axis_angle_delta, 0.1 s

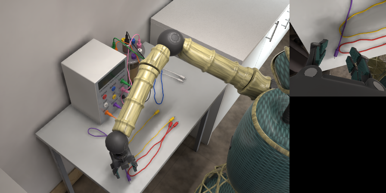R 612 232 55, -9 -7 -99, -76 -64 11, 66. Base. Camera 357 805 1283, 19 -62 -76, -95 -31 2

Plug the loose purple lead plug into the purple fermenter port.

position: -0.2 -0.2 -0.4; rotation: 0.29 -0.84 0.46 0.6; gripper: 3.1
base: 0.0 0.0 0.0
